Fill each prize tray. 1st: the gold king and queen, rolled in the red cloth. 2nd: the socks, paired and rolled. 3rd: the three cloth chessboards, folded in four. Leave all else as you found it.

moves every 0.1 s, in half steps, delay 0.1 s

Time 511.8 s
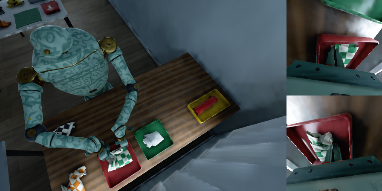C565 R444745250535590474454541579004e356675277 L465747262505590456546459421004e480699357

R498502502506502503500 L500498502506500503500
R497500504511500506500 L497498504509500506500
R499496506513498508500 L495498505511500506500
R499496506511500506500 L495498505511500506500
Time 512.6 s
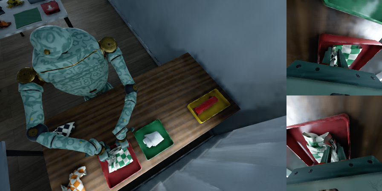C565 R444746251530594482452531582019e359675277 L464747263500594465548469418019e478697354

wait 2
R497492506506500503500 L497494506506500503500
R494486509511500506500 L494488509509500506500
R494482511511500506500 L492482511509500506500
R494482511509500506500 L492482513509500506500
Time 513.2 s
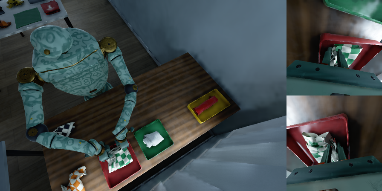C565 R443744252528595487451526584019e360673277 L464745265498595469549474417019e478696353

R494480513 L492480513508500503500
R492478513504500503500 L494478513
R492476513 L494474513502500500500
R494474513 L494474513
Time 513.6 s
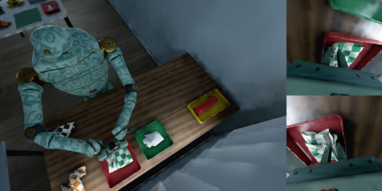C565 R442740254526596490451521584019e359671277 L463741267496596473549478416019e479695353

R494474511 L494476511
R494474509 L494476509
R497474506 L497474504
R500474500 L498472500
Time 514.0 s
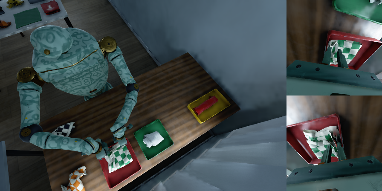C565 R440734257525596491451521584019e356667275 L461735269496596473549479416019e481693353

R503472496 L500472498
R503472496 L503472496
R503472496 L503472496
R503474496 L501474496
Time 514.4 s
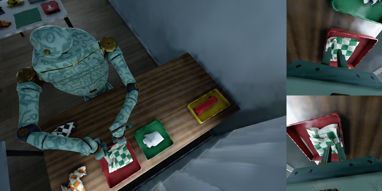C565 R441729256525596491451521584019e356664275 L462730268496596473549479416019e481690352

R502482498 L500482498
hold
hold
hold
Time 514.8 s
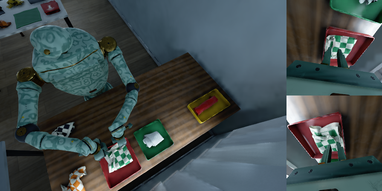C565 R441726255525596491451521584019e357663275 L462727268496596473549479416019e481689351

R502514486502500500517
R505528472504500501500
R507536471504500503500 L500500500
R508536475504500503500
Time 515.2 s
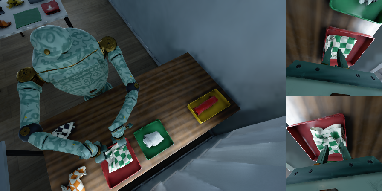C565 R442731251524597493450518585036e360666276 L462727268496596473549479416019e481689351

R508538479
R507540483
R506544487
R504542490
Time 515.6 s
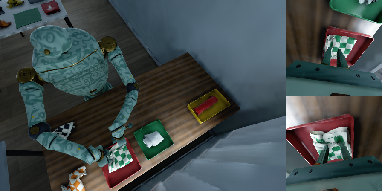C565 R444740247524597495450517585036e366671279 L462727268496596473549479416019e481689351

R502526498
hold
hold
hold
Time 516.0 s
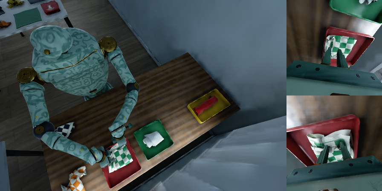C565 R444743246524597494450517585036e367674280 L462727268496596473549479416019e481689351

hold
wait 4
R497498504500500500497
R497498506
R497500506500500500497
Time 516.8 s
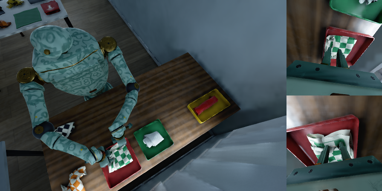C565 R444743247524597494450517585033e367673280 L462727268496596473549479416019e481689351

R497500504
R498500502500500500497
hold
R500498500500500500497
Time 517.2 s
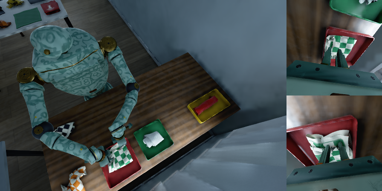C565 R444744247524597494450517585027e366674280 L462727268496596473549479416019e481689351

hold
R500498502500500500497
hold
R500498500500500500497
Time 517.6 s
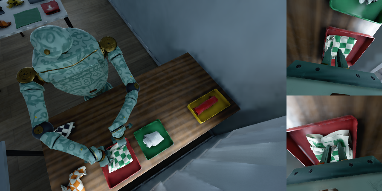C565 R444744247524597494450517585021e366673280 L462727268496596473549479416019e481689351

R500498500
R500498502500500500497
hold
R498500500500500500497
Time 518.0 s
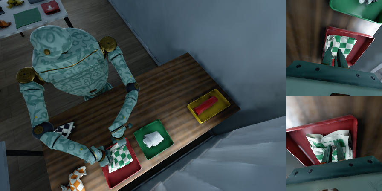C565 R444743247524597494450517585015e366673280 L462727268496596473549479416019e481689351

hold
R500498502500500500497
hold
R491496503500500500497
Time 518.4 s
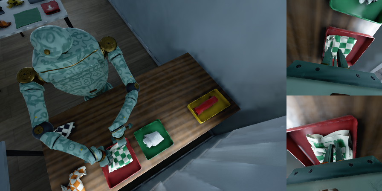C565 R444743247524597494450517585009e366673280 L462727268496596473549479416019e481689351

R483494503504500503500
R481494505
R483496505504500503500
R483498505
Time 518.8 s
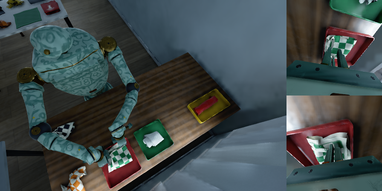C565 R441743248522597496450515585005e364673279 L462727268496596473549479416019e481689351

R483500507
R482502509
R483504507
R489502504
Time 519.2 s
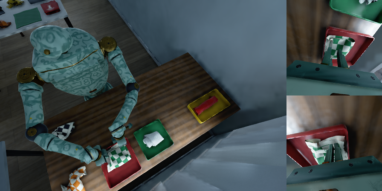C565 R437743249522598497450514585005e360672277 L462727268496596473549479416019e481689351

hold
hold
hold
R495502503502500500512
R493504507
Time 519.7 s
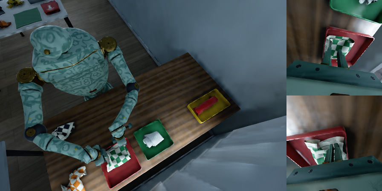C565 R436743249522598497450514585005e358672277 L462727268496596473549479416019e481689351

R495504505502500500500
hold
hold
hold
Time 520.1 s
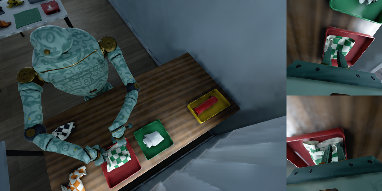C565 R435744250521598498450512586017e358673277 L462727268496596473549479416019e481689351

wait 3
R490488498
R480476497
R480468497
R487466496
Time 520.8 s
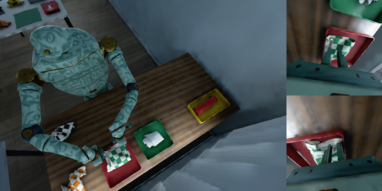C565 R433741249521598498450512586017e355672276 L462727268496596473549479416019e481689351

R488466496
R488466496
R490466496
R490466498498500500500
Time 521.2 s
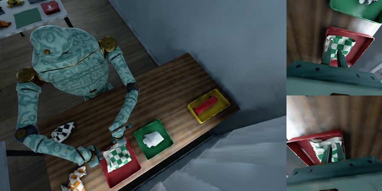C565 R430734248521598498450513586017e352667274 L462727268496596473549479416019e481689351

R492464501
R492466501
R496478499
R498492500
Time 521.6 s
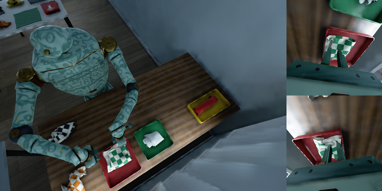C565 R429727248522598497450513586017e349663273 L462727268496596473549479416019e481689351

hold
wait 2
R500500502 B500500499
B497496490
B493488473
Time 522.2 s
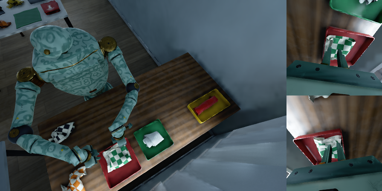C565 R428727248521598497450513586017e349663273 L462727268495596473549479415019e481689351

R494498499498500498500 B489481456
B486476444
B484474439
L502498502500500500500 B484475441
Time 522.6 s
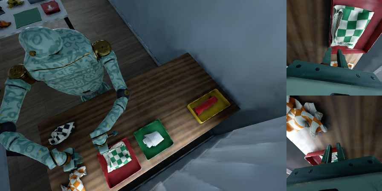C565 R391727242521597493465514593017e316663281 L427727256491596474535479409019e460689335

B486479449
B490484462
R504498503 B495492480
hold
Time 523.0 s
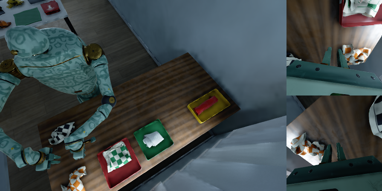C565 R364727243521597491476514596017e294663289 L401727252489596476524479405019e444689327

hold
hold
hold
hold
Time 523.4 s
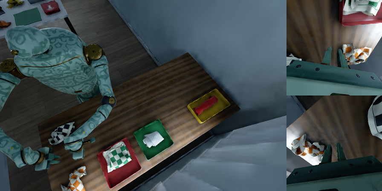C565 R365727243520597491476514596017e295663289 L402727252488596476524479405019e444689327

hold
R482494509501486504518 L491500527503498507513
R464488518505472507500 L479500553506494511500
R458486523505468509500 L475500563508494513500
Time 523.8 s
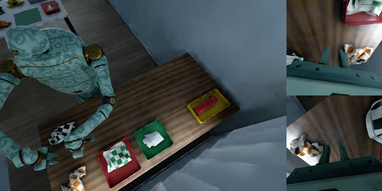C565 R361726245518598494466512593035e292661290 L400727258485596477527482405032e447691329

R458486523505468509500 L475502563508494515500
R460490524507468509500 L476504561508494515500
R461490524507468509500 L476506561510494514500
R461494526505468509500 L474506560510494514500
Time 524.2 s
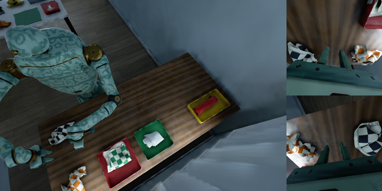C565 R352724250512599502444505582035e287658291 L395728271476595481533490406032e452697334

R461494524505468509500 L474506560508494515500
R465496527503468509500 L474506560508494515500
R469498527501468506500 L474506558508494513500
R467498527499466504500 L474508557504494513500
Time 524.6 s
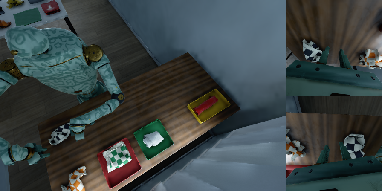C565 R345723254506600505427501569035e284655292 L390729282467593484537497407032e456700339

R467500525498466502500 L473510554498494510500e507534534
R469500525496466501500 L473512552496494510500
R471500526496468501500 L473514552496494510500
R471502526496468501500 L473516552496492510500
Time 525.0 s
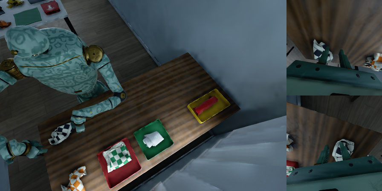C565 R338723260503600504411501545035e275653295 L384732295460590481542500409032e458708347

R471502528497466504500 L473518552496492510500
R471502528497466504500 L473520552496494510500
R473504528496466501500 L473522550497494508500
R473508528496468501500 L473524550497494508500e490538549
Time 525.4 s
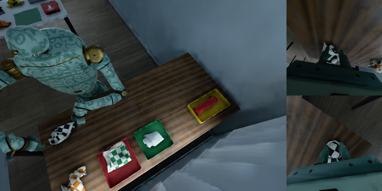C565 R332724266501600501402500521035e268652298 L378736306455586476547500412032e458715356

R475508526498470502500 L474522546494494509500
R485504516498480502500 L483512528
L494504511500498502500
hold
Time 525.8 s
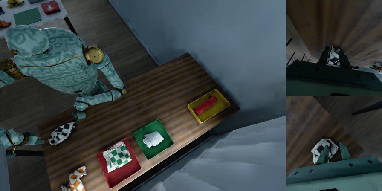C565 R328726269500600499400500506035e265652300 L374739312453584473550500413032e456720363

hold
R503500509498494500490 L496508499498500502492
R504504513494486499500 L490518496497500504500
R504508513492480499500 L487520496497500506500
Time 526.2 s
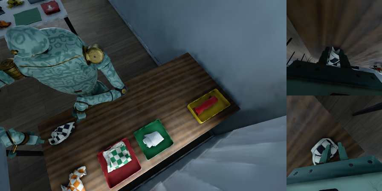C565 R329726270500600497400500501025e264652300 L373741312452583472550500414032e456721365

R504512511492480499500 L487518496495500505500
R505516509492482499500 L485516495495500507500
R504520511492482499500 L485514493497500508500
R503522507492482499500 L483512493497500506500
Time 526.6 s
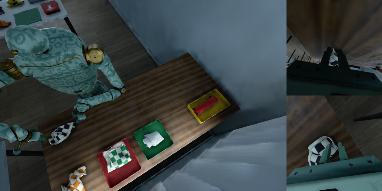C565 R330730272502600492401500487025e263654301 L370745310448580470550500413024e454724368

R503524505490482498500 L483510493497500504500
R502528502490484498500 L483510493497500504500
R502534502490486498500 L481510493497500504500
R502546500490488498500e502518498 L479508490497500504500
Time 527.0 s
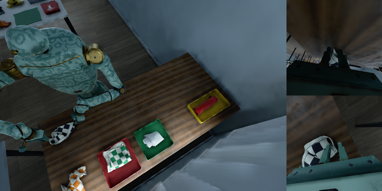C565 R330736273504599485403500475025e263657301 L366748309445578469550500413024e451725368

R502550500488490498500 L481506491
R502534500 L489504494500500502500
hold
hold
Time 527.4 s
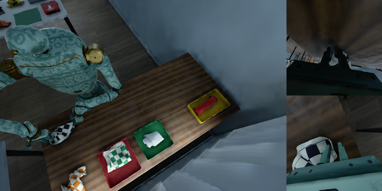C565 R331743273506598480404499471025e263660301 L363749307444577468550500413024e449726368

hold
R502502500500500500495 L498500500500500500495
R502504498 L496500499
R502502498500500500495 L498498500500500500495
hold
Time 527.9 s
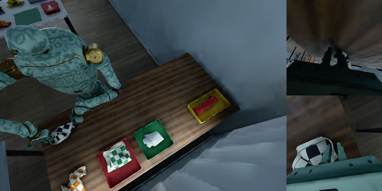C565 R331744272505598480404499471016e264660301 L363749307444577468550500413014e448726367

R500500502500500500495 L500498500500500500496
hold
R500500500500500500497 L500500502500500500497
hold
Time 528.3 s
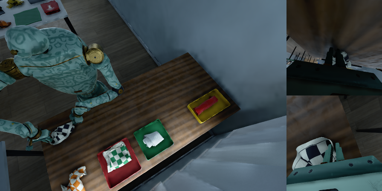C565 R331744272506598480404499471011e264660301 L363749307444577468550500413010e448726367

R500498500500500500497 L500500502500500500497
R500498502
hold
hold
hold
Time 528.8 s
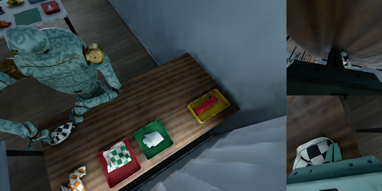C565 R331744272505598480404499471003e264660301 L363749307444577468550501413002e448726367

R500500500500500500505 L500498500500500500505
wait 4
R501480504504486499500 L512478500499502492500
R501460506509474497500 L523458498498504486500
R501452508509470495500 L525450496499504482500
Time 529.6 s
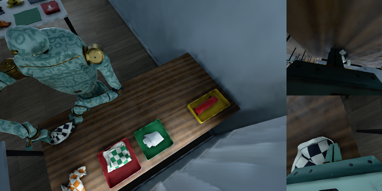C565 R331740273508598484408501462003e262658302 L365744307448579468549497413002e449724364

R501454508511470496500 L525450496499504482500
R501456508511470498500 L527448494499504482500
R503454507511468498500 L527448494499504482500e506468452
R503454507511468498500 L527450494499506482500e506466452
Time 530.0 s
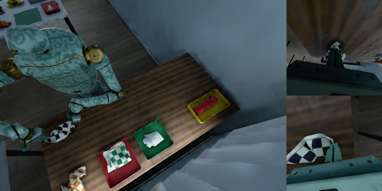C565 R331732275512599492417506444003e260654303 L371735305457585469546491412002e451719356

R503456507511470498500 L527450494499506482500
R503456507505470497500 L529450495499504482500
R504454503497470495500 L529450495499504482500
R506456501490470496500e492474509 L529450495497504481500
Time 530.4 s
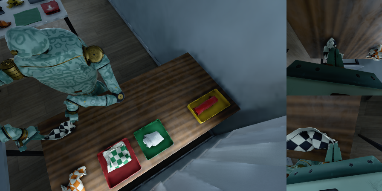C565 R332722276515599500432511427003e259650304 L377724304468589469541484410002e453710346

R508458501488470496500 L530450493497504481500
R510456502488472496500 L530450493497504479500
R510456502487472494500 L530450493497504479500
R512456502487472494500 L530450493497504481500e514430468
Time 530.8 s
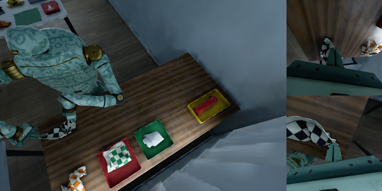C565 R334712276519598495450506413003e258645306 L383713302480592468535476410002e457696336

R514456502487470494500 L532450493499504482500e513430474
R516456503487470496500 L534450492497504481500e512426478
R514456500487472496500 L532450491497504481500e513426482
R514456500487472494500 L532450493497506481500e512430488
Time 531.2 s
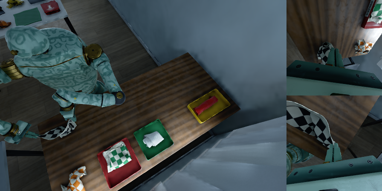C565 R337702276525596490473497404003e256642308 L391701300493594466528469409002e461676329

R516454503487470494500 L534450493497506481500e511434494
R518454503487472496500 L534452492496504485500
R518454501484474499500 L534454492494504489500
R518454501481476503500 L534454490493506491500
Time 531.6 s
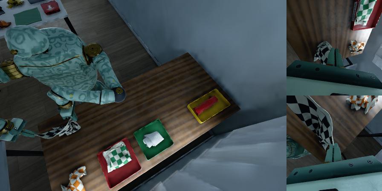C565 R340694276530594486491488401003e255639310 L397692299502593464522464409002e463666329

R518452501479476505500 L534454490493506493500
R518452501477478504500 L536454492493506493500
R520452499477478506500 L536454492493506491500
R524450500477478506500 L536454490493506491500e525458518
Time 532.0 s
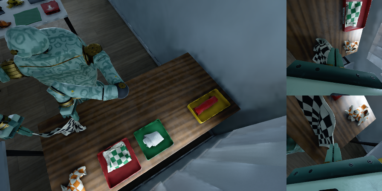C565 R344682276530592475511471405003e258633310 L406681296506591458514458410002e469656332

R527450498477478506500 L538454488493504491500e523464518
R526450500475480506500 L540456491495506493500e523474520
R526450500475480506500 L540458491493506493500e521472522
R528448501477478506500 L540456491493506491500e522468524
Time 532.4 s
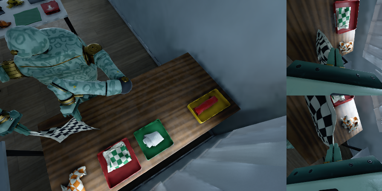C565 R349673276530588465525457413003e261628309 L413673294509589455509454411002e473651335

R528452501479480505500 L536460490493504491500e521474522
R518470501487488504500 L523474494e510488512
R506490501496496501500 Le504500503
R500498500
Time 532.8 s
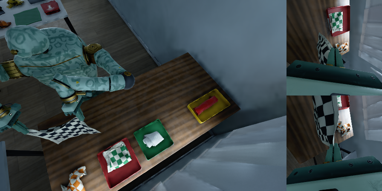C565 R354665276531585458537448423003e265622310 L420666292512587452504451413002e476646339

hold
hold
L500500502500502500500
hold
